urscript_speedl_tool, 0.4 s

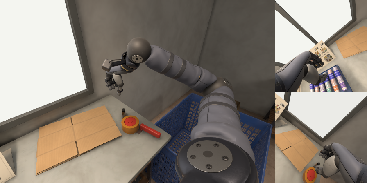R -95 287 462, -7 99 7, -71 -10 69, 34, tips 15 22 124, 21 71 125, 4 71 125, -12 71 122, -28 73 109. L -418 212 94, 0 100 0, 69 0 -73, 30, tips 15 -24 125, 21 -70 125, 4 -70 125, -12 -70 122, -27 -72 109. Base. Head -51 33. Camera 1411, 0 54 84, 100 0 0

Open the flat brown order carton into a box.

speedl(in_tool([0.002, 0.001, -0.002, 0.00, 0.00, 0.00]), a=5) # right
rq_move(164) # right
set_thumb([0.000, 0.000, 0.000]) # right
set_index([0.000, 0.000, 0.000]) # right
set_middle([0.000, 0.000, 0.000]) # right
set_ring([0.000, 0.000, 0.000]) # right
set_little([0.000, 0.000, 0.000]) # right
speedl(in_tool([-0.001, 0.000, 0.000, 0.00, 0.00, 0.00]), a=5) # left
rq_move(175) # left
set_thumb([0.000, 0.000, 0.000]) # left
set_index([0.000, 0.000, 0.000]) # left
set_middle([0.000, 0.000, 0.000]) # left
set_ring([0.000, 0.000, 0.000]) # left
set_little([0.000, 0.000, 0.000]) # left
set_base([0.000, 0.000, -0.263])
set_head([0.00, 0.00])
